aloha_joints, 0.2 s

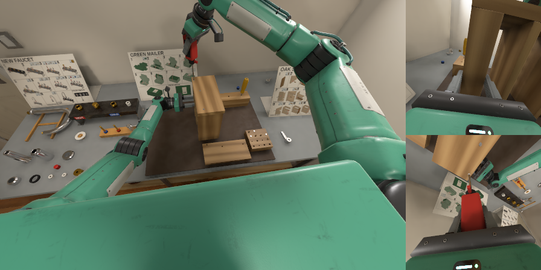R joints 88 24 -71 81 80 -79 10, 733 -46 414, 34 35 -87, -71 70 1, 42. L joints 47 -2 -20 30 106 -79 76, 724 -52 125, -2 -100 0, -100 2 0, 50. Torso joints 791. Base. Head -9 58. Camera 123 -11 707, 52 -8 -85, -15 -99 0
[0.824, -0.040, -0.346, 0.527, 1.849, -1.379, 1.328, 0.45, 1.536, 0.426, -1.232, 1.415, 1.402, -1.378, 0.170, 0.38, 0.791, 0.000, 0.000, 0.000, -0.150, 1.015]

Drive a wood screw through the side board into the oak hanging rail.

[0.823, -0.040, -0.343, 0.527, 1.851, -1.372, 1.334, 0.36, 1.517, 0.424, -1.241, 1.410, 1.393, -1.366, 0.180, 0.29, 0.790, 0.000, 0.000, 0.000, -0.149, 1.015]
